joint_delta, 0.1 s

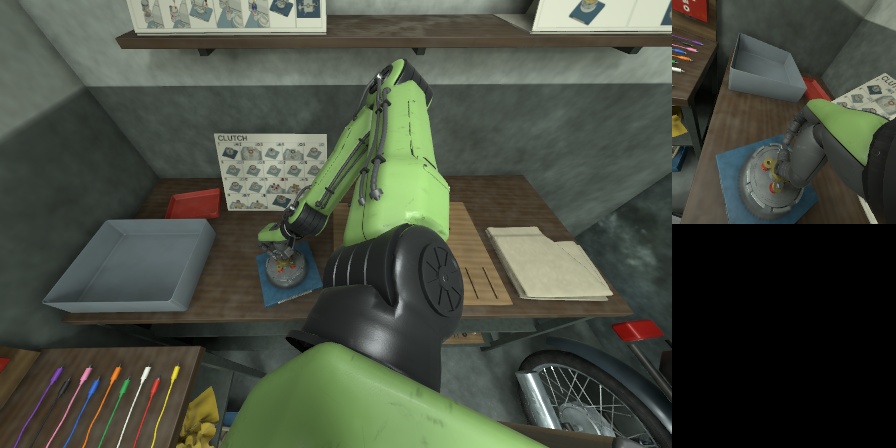R joints -51 104 134 -39 111, 372 -293 149, 2 14 -99, 100 -5 1, 2, tips 17 34 106, 19 56 108, 7 45 63, -10 43 56. Torso joints 818. Base. Head -66 52. Camera 81 -69 716, 25 -56 -79, -91 -41 0

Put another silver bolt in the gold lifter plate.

R503507509486507499t500503498i501495498m500500500r500500500 T472 B500500500
